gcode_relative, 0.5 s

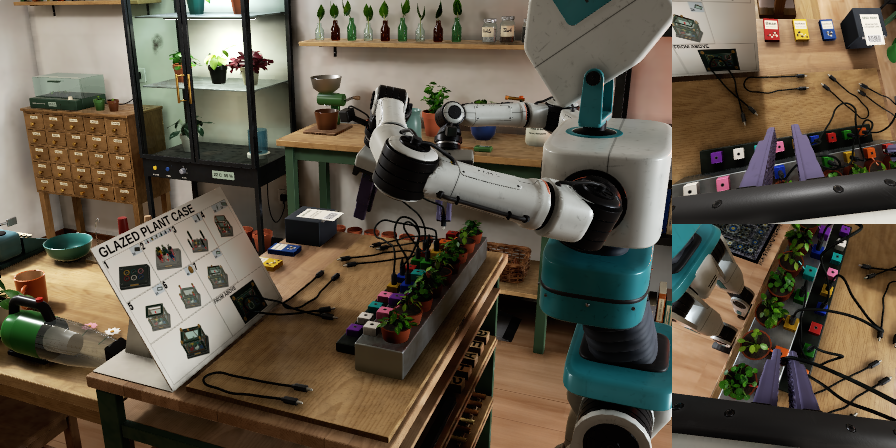R 422 -219 149, -10 46 -88, 98 21 0, 12. L 511 74 248, 32 -22 -92, 0 -97 23, 24. Base. Camera -57 1386 721, 41 -85 -33, -90 -43 -3

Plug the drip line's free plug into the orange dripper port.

T1 G91 G1 X-8.6 Y13.7 Z-12.2 A0.0 B0.0 C0.0 S0.0
T2 G91 G1 X21.1 Y63.8 Z-80.4 A8.6 B14.9 C11.9 S23.8
